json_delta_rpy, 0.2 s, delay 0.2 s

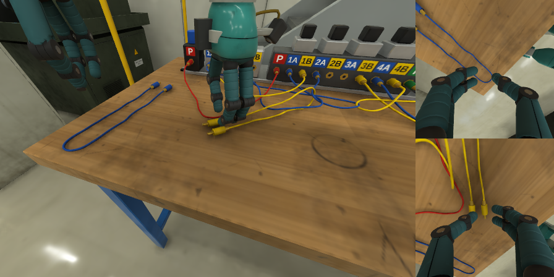R 425 -28 55, -1 0 -100, -93 -37 1, 25, tips 0 -22 146, 12 20 147, -12 21 147. L 423 192 121, -1 1 -100, -96 -29 1, 24, tips 0 21 146, 12 -20 146, -12 -21 147. Base. Head 0 43. Camera 191 0 203, 73 0 -68, 0 -100 0

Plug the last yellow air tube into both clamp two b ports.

{"right": {"position": {"x": -0.6, "y": 0.3, "z": -3.0}}}
